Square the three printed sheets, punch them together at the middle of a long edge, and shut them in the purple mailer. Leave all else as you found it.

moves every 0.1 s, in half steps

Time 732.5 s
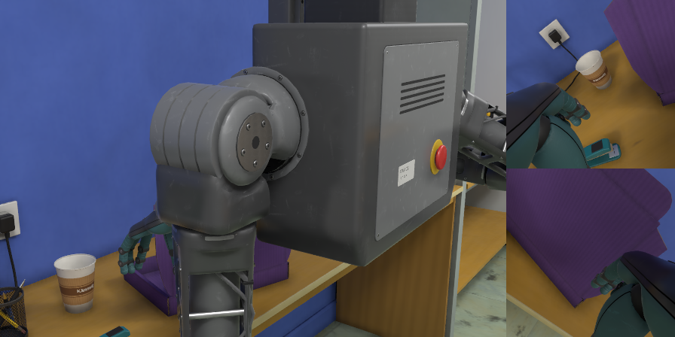C513 R540608569499600500420499560096t515488623i521606624m504606625r487607622e634563502 L456607499501600501581500441096t515512623i521394624m504394625r487393622e486606407

hold
L499500498
L497500497 B500498500
L495500494 B500497499
L493500490 B500495498
L492500486 B500493498
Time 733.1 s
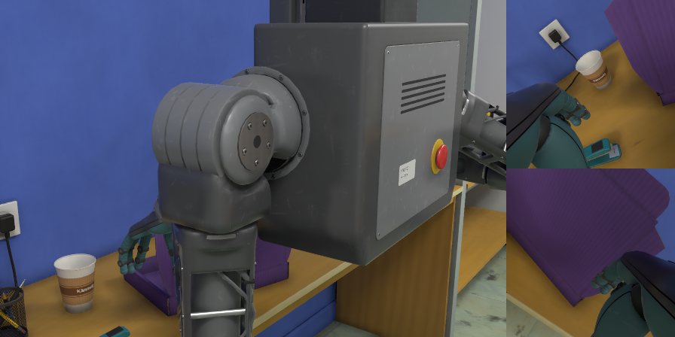C513 R541608569499600500420499560096t515488623i521606624m504606625r487607622e635563503 L455607499501600501580500441096t515512623i521394624m504394625r487393622e487606407

L488500483500498500500 B500491497
L485500482 B500490497
L484500479500498500500 B499489496
L480500476 B499488496
L481500473500498500500 B500486496
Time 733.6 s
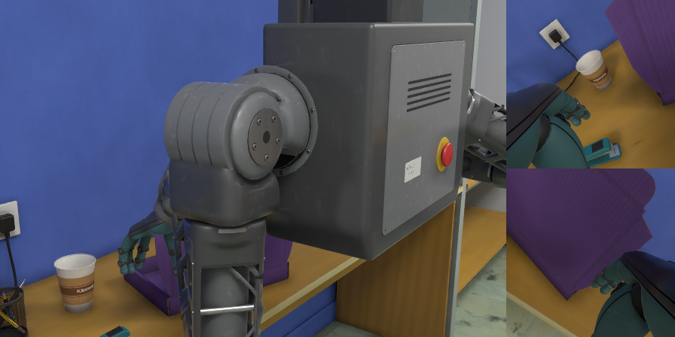C513 R546608573499600500421499561096t515488623i521606624m504606625r487607622e638563505 L456607498501600501580500440096t515512623i521394624m504394625r487393622e489606407

L479500472 B500485496
L476500471500498500500 B500484495
L478500466 B500484495
L476500467500498500500 B500483494
L473498466500496500500 B500482494
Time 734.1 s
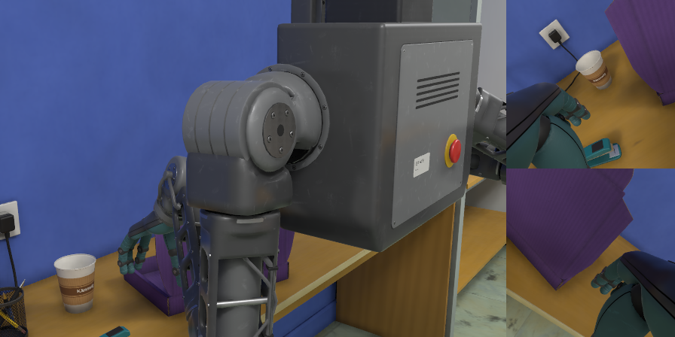C513 R553608579499600500422499562096t515488623i521606624m504606625r487607622e644563510 L455607498501600501580500440096t515512623i521394624m504394625r487393622e492606408

L475502465 B500482494
L475500465 B500482495
L473500464500498500500 B500482495
L473500464 B501482495
L476500467500498500500 B500483494
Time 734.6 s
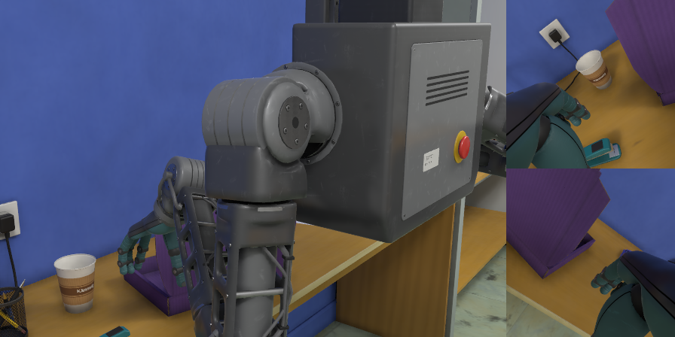C513 R561608586499600500423499563096t515488623i521606624m504606625r487607622e651563515 L455607498501600501580500441096t515512623i521394624m504394625r487393622e496606409

L477500469500498500500 B500483494
L478500466 B500484495
L480500470500498500500 B501485496
L479498474 B501486496
L481500473498498501500 B501487496
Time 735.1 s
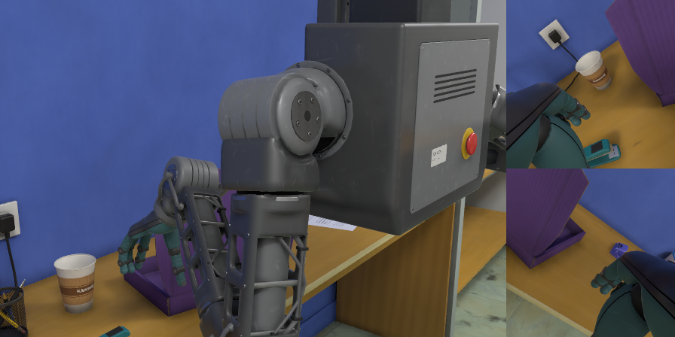C513 R567608592499600500424499565096t515488623i521606624m504606625r487607622e657563520 L456607499501600501580500440096t515512623i521394624m504394625r487393622e499605410

L485500476 B500488496
L486500480500498500500 B500490496
L487500482 B500491497
L489500485500498500500 B501493498
L492500488 B501494499
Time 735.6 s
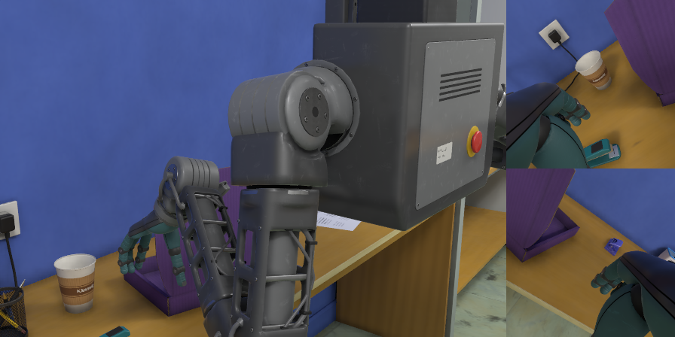C513 R572608596499600500425499566096t515488623i521606624m504606625r487607622e660563522 L456607499501600501580500440096t515512623i521394624m504394625r487393622e502604410

L494500492 B500496499
hold
hold
hold
hold
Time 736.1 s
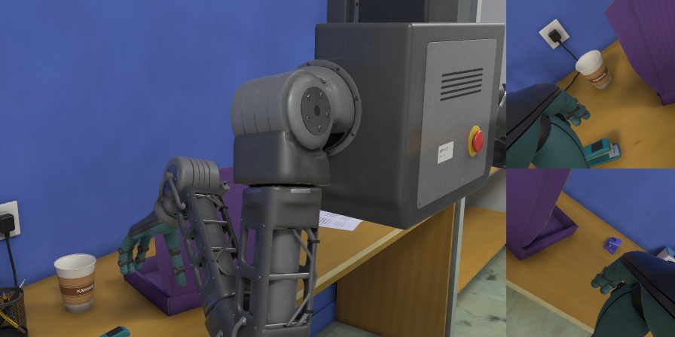C513 R573608597499600500425499566096t515488623i521606624m504606625r487607622e661563523 L456607499501600501580500440096t515512623i521394624m504394625r487393622e502604410

hold
R472506511500486500500t500504501i500496501m500495500r500495500e485528531 L490476507501500502500
R441512520500470500500t500512501i500488501m500488500r500488500e466554561 L476452515502500504500
R419516530500462500500t500511501i500486501m500488500r500488500e457558583 L466436522505500506500
R420516528500462500500t500513500i500489500m500488500r500488500e464530595 L467436519504500505500
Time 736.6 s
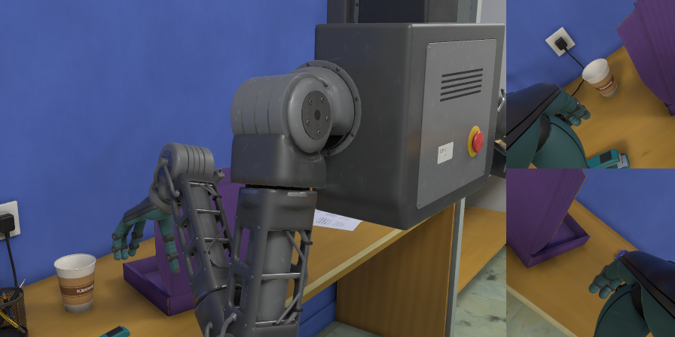C513 R566609599499600500417499556086t515496624i521597626m504598625r488598622e656571533 L453601501499600501580502440096t515512623i521394624m504394625r487393622e497605417

R425516523500462500500t500512500i500489500m500488500r500488500e470506604 L472438515504500505500
R426516525500460500500t500512500i500489500m500488500r500488500e470494608 L471438518504500505500
R423514529500460500500t500513500i500489500m500488500r500488500 L468438521504500505500e445490549
R424516526500462500500t500504500i500499500m500499500r500495500 L469438519502500505500e434486543
R425516523498462501500t501516498i500492499m500496499r500495500 L470438516502500505500e429478537
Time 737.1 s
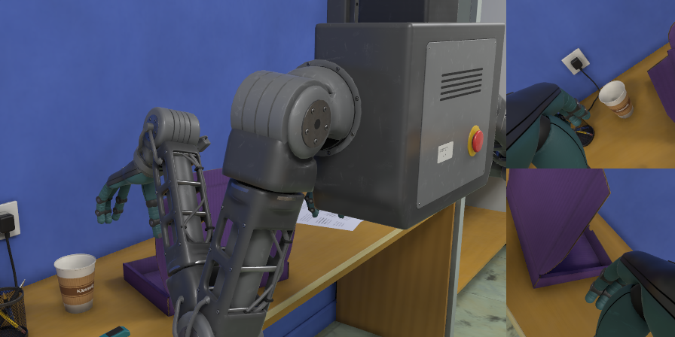C513 R545614607500600500402500522050t515515624i521579626m504580625r488579622e647570559 L444584506494600505580508441096t515512623i521394624m504394625r487393622e485603429

R425518523498462501500t500502500i500496500m500496500r500497500 L471438518502500505500e438478542
R425516528501462502500t500502500 L469438519504498505500e448478546
R425516528501464502500t500504500i500497500m500499500 L469438519504498505500
R425516528500462500500t500499500i500500499m500499500 L471440518504500505500
R424516526500462500500i500501500m500499500 L471440518504500505500
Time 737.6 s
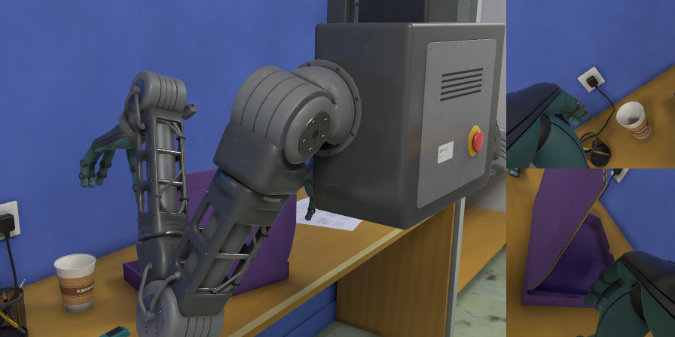C513 R526618613500600500401500489038t515522624i521574625m504577625r488576622e630570578 L437569510490599508580513441096t515512623i521394624m504394625r487393622e471597440

R422514527500462500500 L471438518504500505500
R421514525498462501500 L472442515502500505500e453464532
R421514525500462500500 L481462511e465474514
R421514525501462502500i500499500 L491484504501500502500e483488501
R426516525501462502500 Le497500499
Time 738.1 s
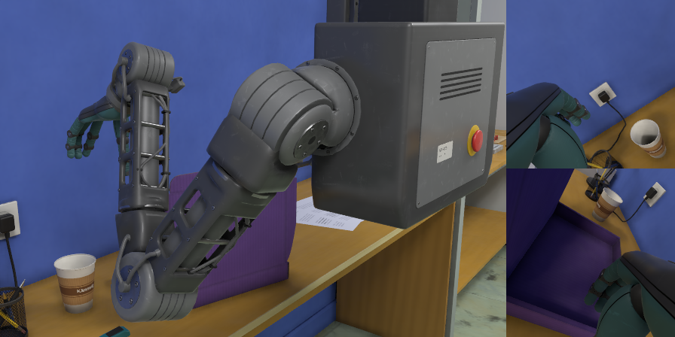C513 R506622619500600500410500457042t515519624i521576625m504575625r488576622e603576586 L431558513486599510579517442096t515512623i521394624m504394625r487393622e463590447

R430514525500464500500
R453508517500476500500
hold
hold
hold
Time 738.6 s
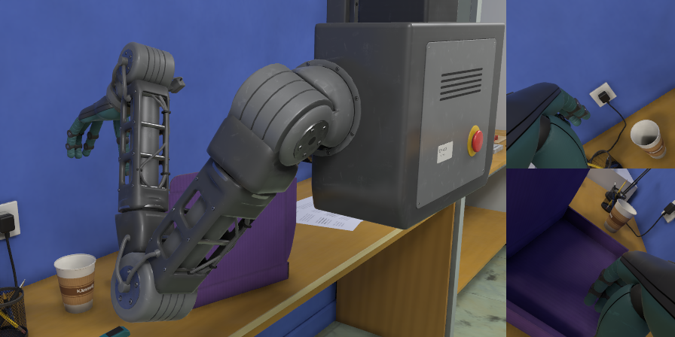C513 R497624622500600499418500442041t515519624i521575625m504575625r488576622e587575588 L431558513486599510579517442096t515512623i521394624m504394625r487393622e462591447

R498500501
R499516503
R503544503
R507566501
R505570502
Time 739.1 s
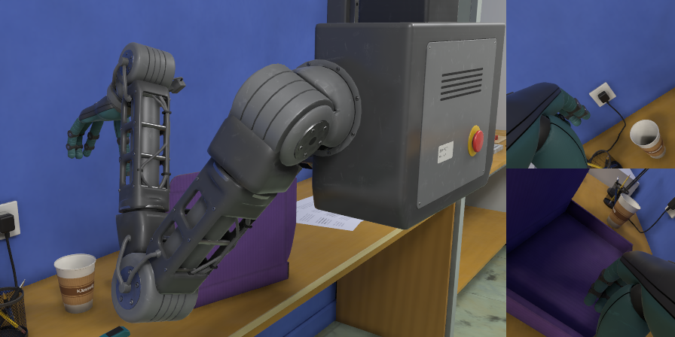C513 R497631623500600499418500442041t515519624i521575625m504575625r488576622e586577587 L431558513486599510579517442096t515512623i521394624m504394625r487393622e462591447

R503564501
R501556502
R500542500
R500520500
hold
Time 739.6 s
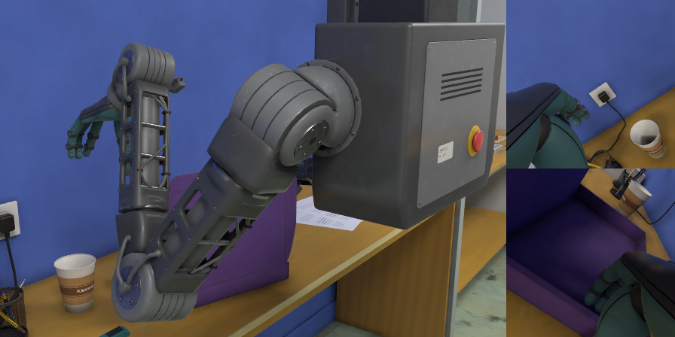C513 R498643623500600499418500442041t515519624i521575625m504575625r488576622e583579584 L431558513486599510579517442096t515512623i521394624m504394625r487393622e462591447

hold
R501500502
hold
R500500500t500504500i500495500m500495500r500495500
hold
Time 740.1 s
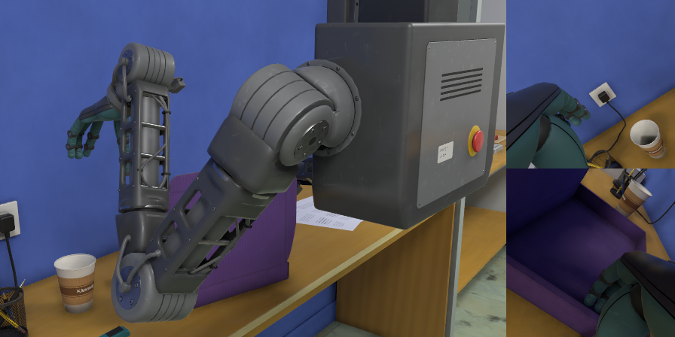C513 R498643623500600500418500442037t515520624i521573626m504573625r488574622e583579584 L431558513486599510579517442096t515512623i521394624m504394625r487393622e462591447

Rt500504500i500495500m500495500r500495500
Rt500504500i500495500m500495500r500495500
Ri500495500m500495500r500495500
Rt500503500i500494500m500495500r500495500
Rt500504500i500494500m500495500r500495500
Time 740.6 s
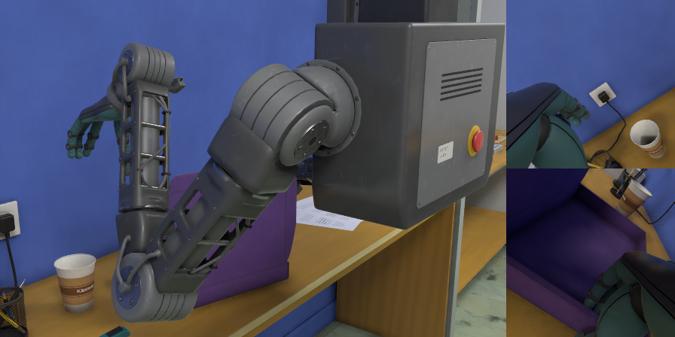C513 R498643623500600500418500442024t515525624i521564626m504565625r488566622e583579584 L431558513486599510579517442096t515512623i521394624m504394625r487393622e462591447

Ri500494500m500495500r500495500
Rt500504500i500494500m500495500r500495500
Rt500504500i500494500m500495500r500494500
Rt500504500i500499500m500495500r500494500
Rt499504500m500495500r500494500
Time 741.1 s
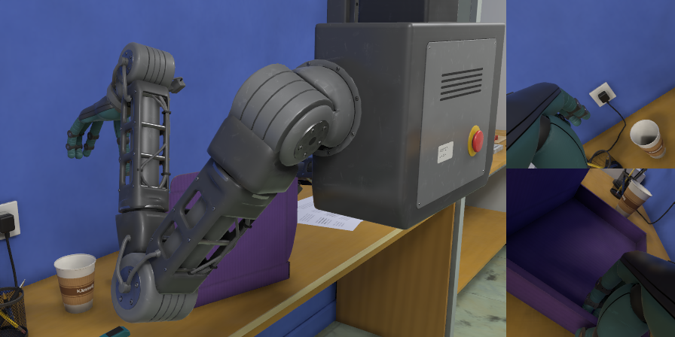C513 R498643623500600500418500442011t516531624i521558626m504557625r488557622e583579584 L431558513486599510579517442096t515512623i521394624m504394625r487393622e462591447

Rt499504500m500495500r500494500
Rt500505500m500494500r500494500
Rt501505499i500495499m500498499r500498499
Rt502518493i499488496m500496497r500496498
Rt503530487i499483493m500493495r501494497
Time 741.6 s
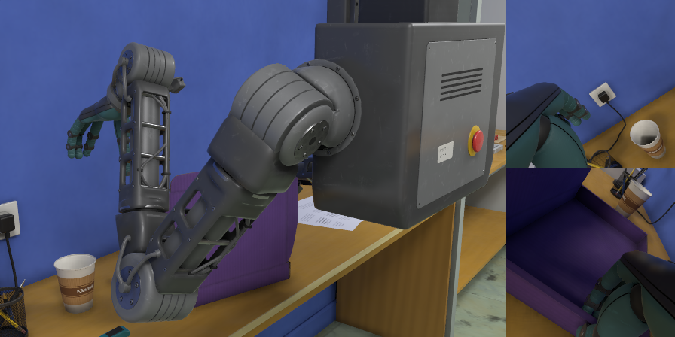C513 R498643623500600500418500442005t515534624i521555625m504555625r487554622e583579584 L431558513486599510579517442096t515512623i521394624m504394625r487393622e462591447

Rt504532485i499484493m501491495
Rt504532485i499483492m501490495
hold
hold
R515500489502514499500
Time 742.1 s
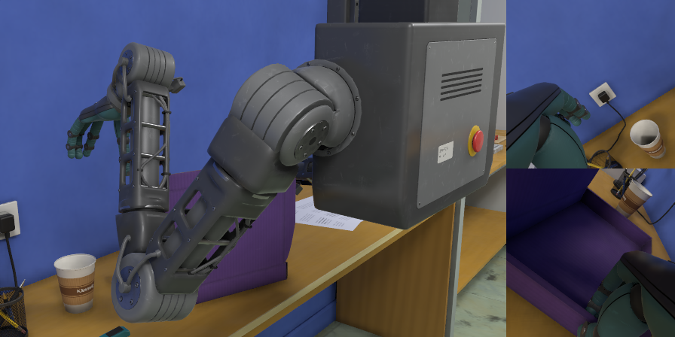C513 R498643623500600500418500442003t515536624i517554624m504554625r487553622e583579584 L431558513486599510579517442096t515512623i521394624m504394625r487393622e462591447

R529500478502528499500
R543502469500536500500
R538500467500536500500 L502502499
R533498467500536500500
R531498466500536500500
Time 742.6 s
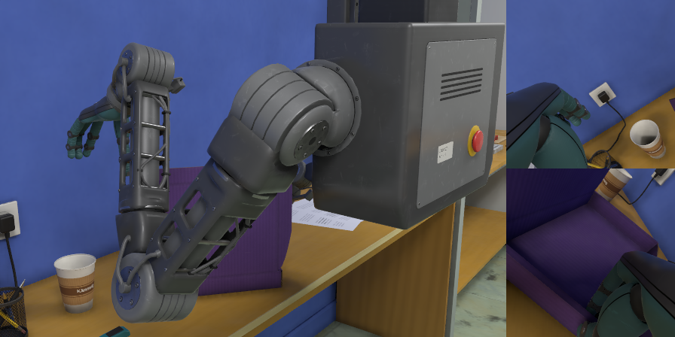C513 R507643616501600500405501469003t516536624i517554624m504553625r488551621e602583580 L431558513486599510579517442096t515512623i521394624m504394625r487393622e463591447

R532502464500536500500t502531485i503482492
R526500462500536500500
R524500461501534502500
R521498460501534502500
R520500458500532500500
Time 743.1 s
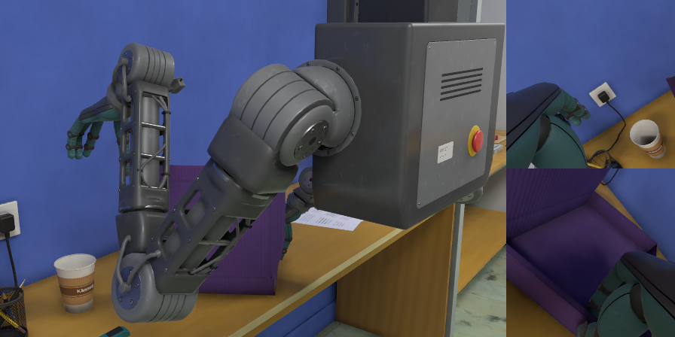C513 R513643606500600500400500498003t515536624i517554624m504553625r488551621e618583573 L431558513486599510579517442096t515512623i521394624m504394625r487393622e463591447

R517500459500532500500
R512500459500534500500
R511500457500534500500
R509500456500534500500
R505500458500532500500
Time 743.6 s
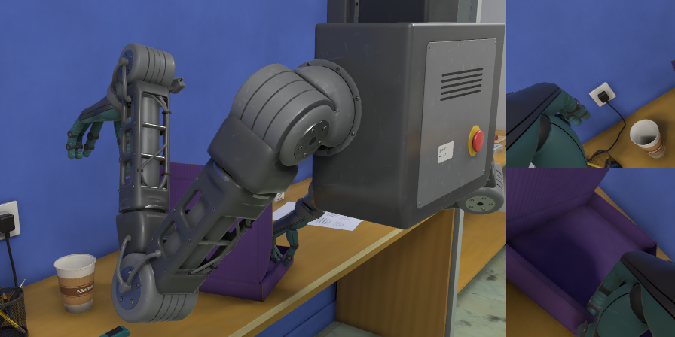C513 R516643596500600500404500526003t515536624i517555624m504553625r488552621e625586564 L431558513486599510579517442096t515512623i521394624m504394625r487393622e463591447

R502500457500532500500t501531485i502481491r500497499
R501498458500534500500
R498500457500534500500i501482492
R494500459500534500500t499531485i497486494m500492496r501496498
R491500460500532500500
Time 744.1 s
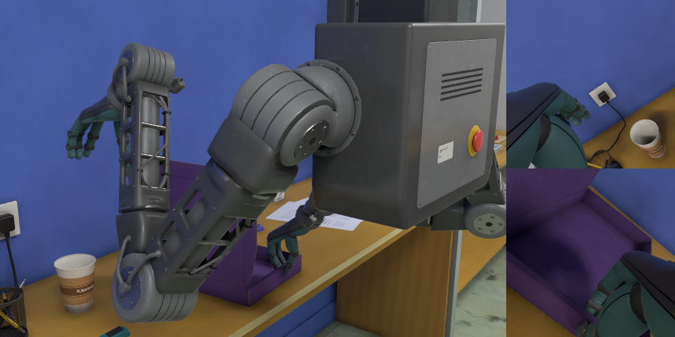C513 R516643585500600500415500553003t515536624i520555625m504554625r487553622e625594548 L431558513486599510579517442096t515512623i521394624m504394625r487393622e463591447

R489498461502532499500i501482492m501491496r501494497
R488500459501532497500i499483492r501495498
R485498463500530500500i497485493
R489498476500518500500i495488494
hold
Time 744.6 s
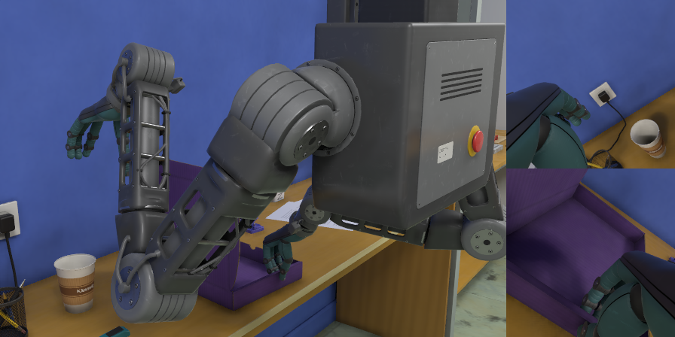C513 R513643577500600500428500570004t515535624i523554625m505554625r487554622e619600533 L431558513486599510579517442096t515512623i521394624m504394625r487393622e463591447

R501500502500498500500i497486494r501493497
R502500504500496500500
hold
R500500500500498500500
hold
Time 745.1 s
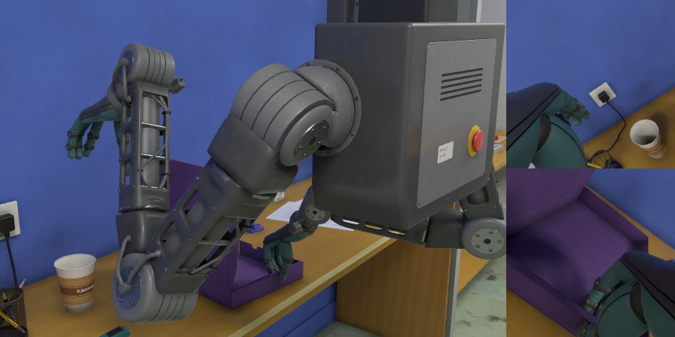C513 R513643577500600500427500568004t515535624i523554625m505554625r487553622e619600534 L431558513486599510579517442096t515512623i521394624m504394625r487393622e463591447

hold
Rt500524490i498488495m500493496r501495498
Rt500508498i499496499m500498499r500498499
Rt500499500i500501500m500501500r500501500
Rt500497500i500503500m500503500r500503500
Rt500496499i501505500m500505500r500505500
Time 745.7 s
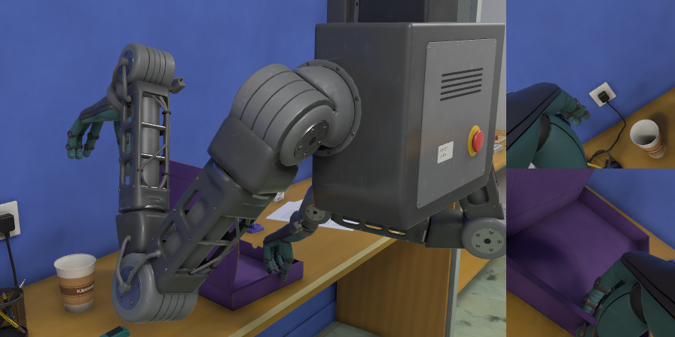C513 R513643577500600500427500568008t516533624i523556625m504556626r487554622e619600534 L431558513486599510579517442096t515512623i521394624m504394625r487393622e463591447

Rt499486500i500516500m500516500r500519500
Rt500488500i499514500r501516499
Rt500493501i498510500
hold
Rt500501500r500501500
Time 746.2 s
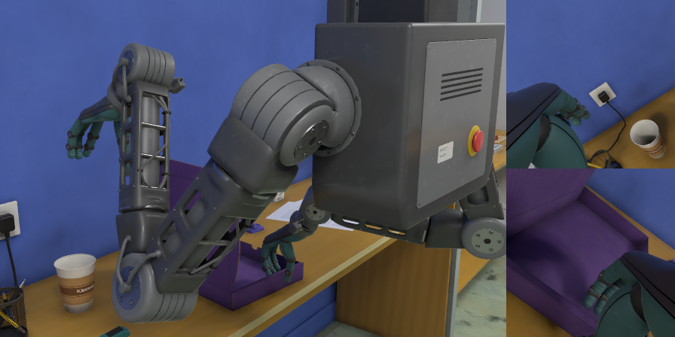C513 R513643577500600500427500568034t515522624i522571625m504571626r488572621e619600534 L431558513486599510579517442096t515512623i521394624m504394625r487393622e463591447

hold
Rt500501500
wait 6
R500494500
R500468500
R500436500
R502418504
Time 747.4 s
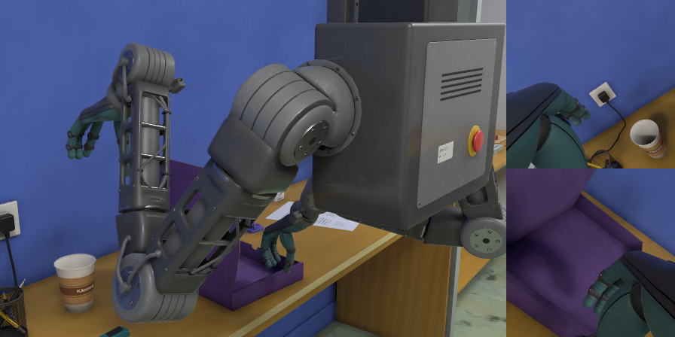C513 R514635577500600500427500568034t515522625i522571625m504571626r488572621e619600535 L431558513486599510579517442096t515512623i521394624m504394625r487393622e463591447

R505418506t500494500i499506500m500506500r500506500
R518424520498498496500t500482500i499518500m500518500r500515501
R534430535498496495500t500472500i500528500m500525500r500527500
R551438554495492494500t500474499i500525499m500526500r500526500
R565444565495492494500t500482498i500514499m500518499r500518499
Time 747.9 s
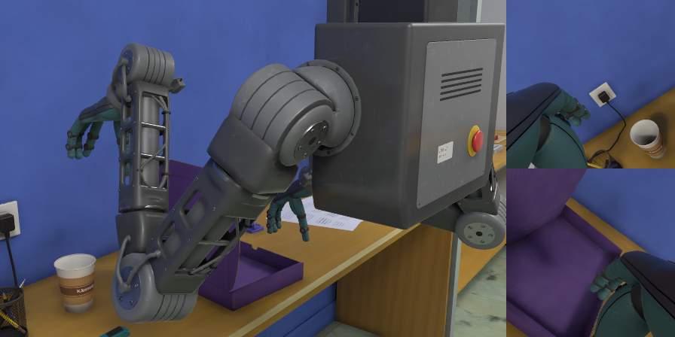C513 R520618583502600498425503566087t515496625i521599626m504597626r487598622e620598543 L431558513486599510579517442096t515512623i521394624m504394625r487393622e463591447

R572448571494492492500i500507498r500509499
R572448571494492492500
R570448571494490492500
R570448571495490494500
R570448571495492494500
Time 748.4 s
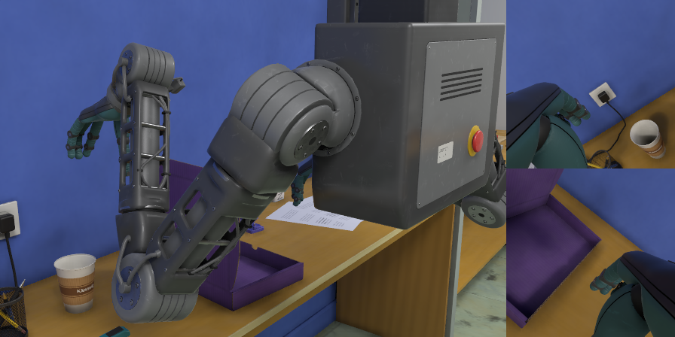C513 R539604603509599494420511559096t515488623i521601626m504606625r487607621e628590554 L431558513486599510579517442096t515512623i521394624m504394625r487393622e463591447

R572450571494492492500
R570448571494492492500
R570448571494492492500
R570448571494492492500
R566452567496492491500
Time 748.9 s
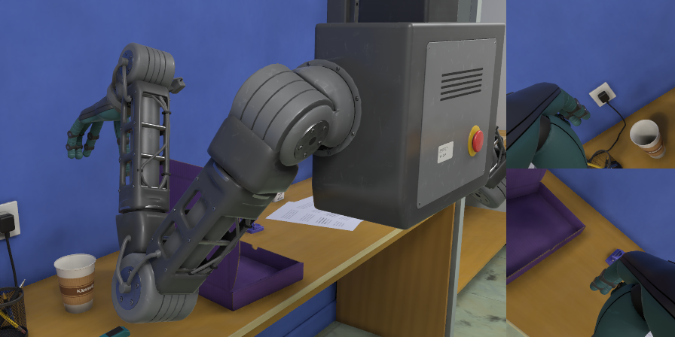C513 R557591620516598489417519552096t515488623i521601626m504606625r487607621e632582563 L431558513486599510579517442096t515512623i521394624m504394625r487393622e463591447

R544468544498494495500
R519488518
hold
hold
hold
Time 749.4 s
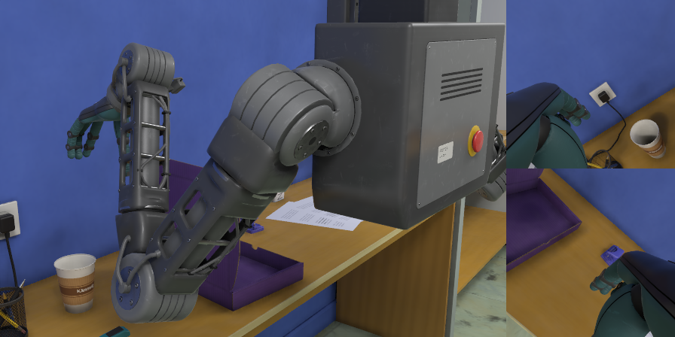C513 R561588624518598489416521550096t515488623i521601626m504606625r487607621e632579567 L431558513486599510579517442096t515512623i521394624m504394625r487393622e463591447

hold
hold
hold
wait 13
B500498500
B501493501
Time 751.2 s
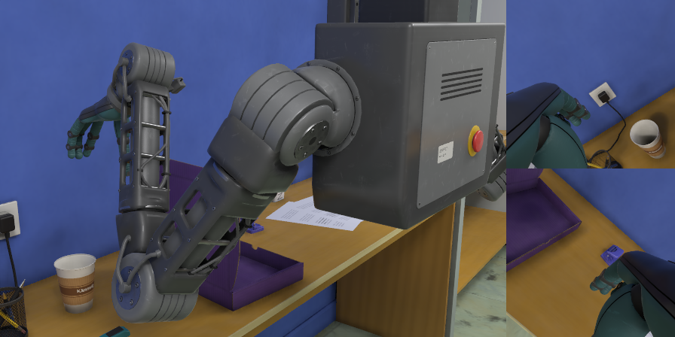C513 R561588624518598489416521550096t515488623i521601626m504606625r487607621e633579567 L431558513486599510579517442096t515512623i521394624m504394625r487393622e463591447

B501485502
B501477503
B501468503
B502461504
B502454504
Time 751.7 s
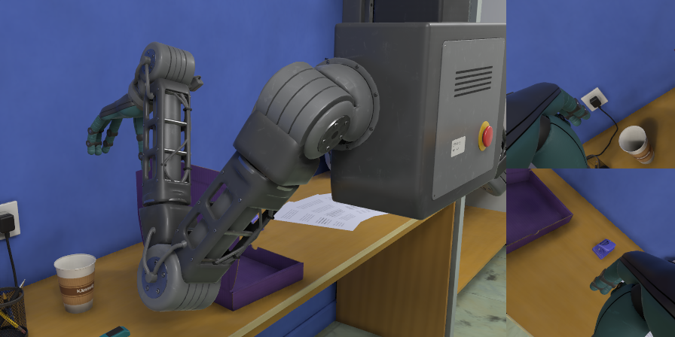C513 R568588635518598489416521549096t515488623i521601626m504606625r487607621e639579577 L440558523486599510580517442096t515512623i521394624m504394625r487393622e470591456

B503448505
B503442506
B502437507
B502433507
B502429507
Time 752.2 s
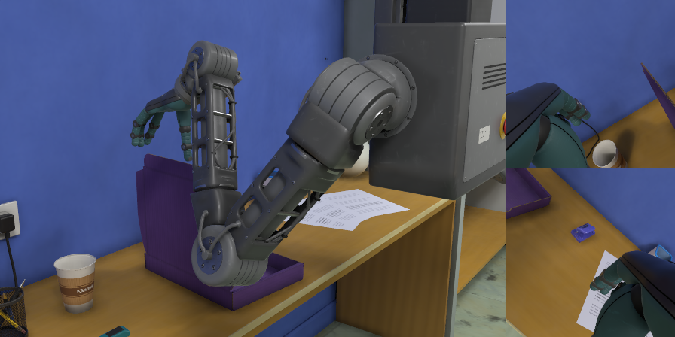C513 R584588659519598490415521548096t515488623i521601626m504606625r487607621e655579602 L458558545486599510581517444096t515512623i521394624m504394625r487393622e489591477

B502426508
B501423508
B501422508
B501421508
B500422509
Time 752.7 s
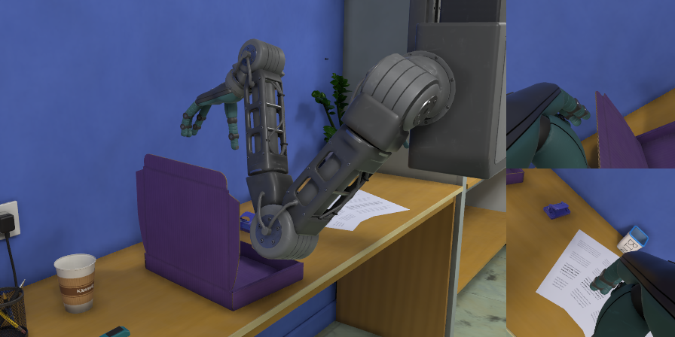C513 R601588687519598490413521545096t515488623i521601626m504606625r487607621e676579634 L478558569486599509583517446096t515512623i521394624m504394625r487393622e513591505

B499423508
B499425508
B499428507
B499432507
B499436507
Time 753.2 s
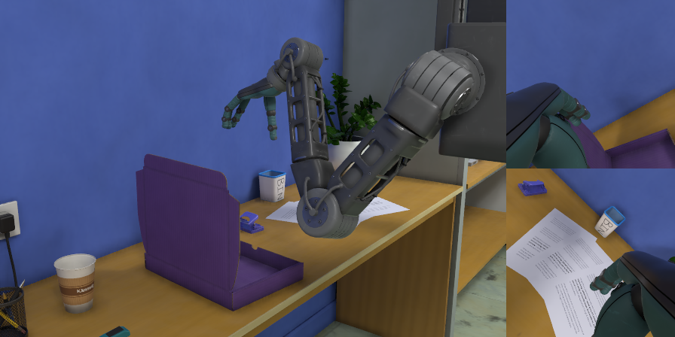C513 R622588719519598491412521543096t515488623i521601626m504606625r487607621e696579665 L502558597485599509584517449096t515512623i521394624m504394625r487393622e537591531

B498441507
B497446506
R499500498 B498453505
B499460504
B499467503
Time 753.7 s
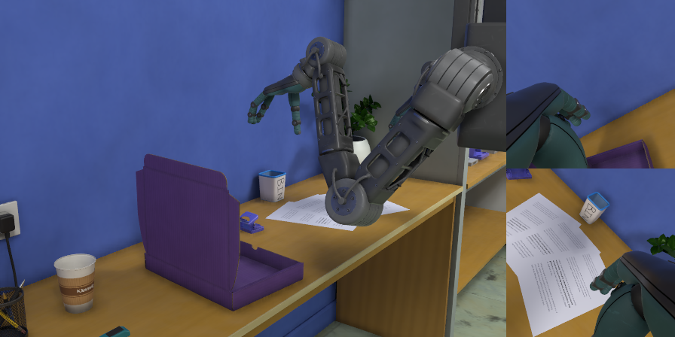C513 R633588738519598491411521541096t515488623i521601626m504606625r487607621e709579687 L516558614485599509585517450096t515512623i521394624m504394625r487393622e553591550

B498474502
B499482502
B500490501
hold
hold
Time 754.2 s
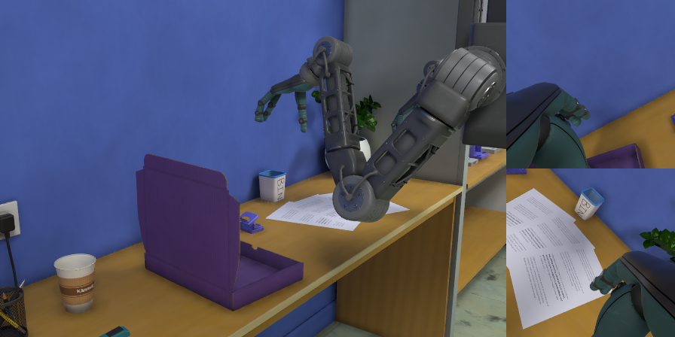C513 R637588743519598491411521541096t515488623i521601626m504606625r487607621e714579694 L520558619485599509585517451096t515512623i521394624m504394625r487393622e558591556

hold
hold
hold
hold
hold
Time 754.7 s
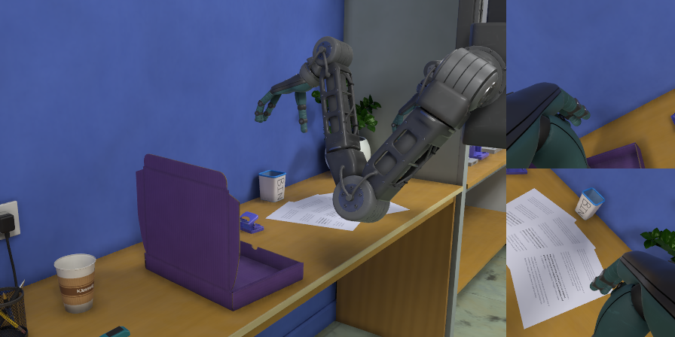C513 R637588743519598491411521541096t515488623i521601626m504606625r487607621e714579694 L520558619485599509585517451096t515512623i521394624m504394625r487393622e558591556

hold
hold
L528514522496506495500e474486477
L557532544493510490500e446464454
L573544555491512489500e439454458
L575544554490512487500e454460481
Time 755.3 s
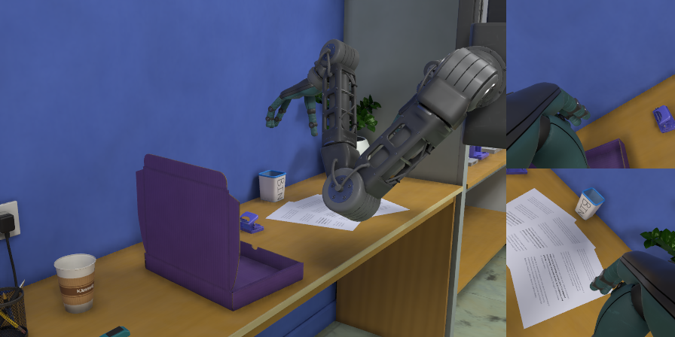C513 R637588743519598491411521541096t515488623i521601626m504606625r487607621e714579694 L529563625490599505583511446096t515512623i521394624m504394625r487393622e550585550

L577544557490512487500e468468508
L577544557492512486500e480476523
L577544557492514486500e492486535
L577542557492514486500e497488541
L577542557490514487500e506494548
